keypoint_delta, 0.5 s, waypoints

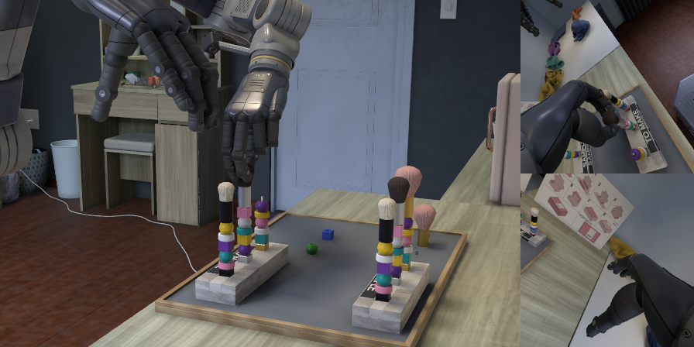R -102 100 704, 0 100 0, 92 0 -38, 96, tips 15 -12 123, 21 106 124, 4 106 125, -13 107 122, -28 104 102. L -20 223 1018, 0 100 1, 34 -1 94, 18, tips 16 -31 124, 24 -64 125, 6 -63 125, -10 -42 57, -22 -41 51. Base. Camera 1198, 0 22 98, 100 -1 0

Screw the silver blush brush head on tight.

R500500500500500500500500500 L499500500511499469490499527t500481494i499510496m500509497r500499500l500500500 B500500500
